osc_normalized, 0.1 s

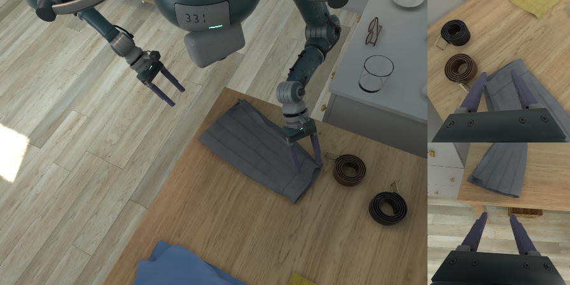R 98 -140 853, 27 59 -77, 91 -42 -1, 52. L 333 274 830, 55 28 -79, 45 -89 0, 56. Camera 749 123 1744, -47 -12 -88, -6 99 -11

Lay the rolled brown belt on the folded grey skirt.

[0.000, 0.000, 0.000, 0.000, 0.000, 0.000, -0.31, -0.026, 0.136, 0.019, -0.011, 0.024, 0.013, -0.43]
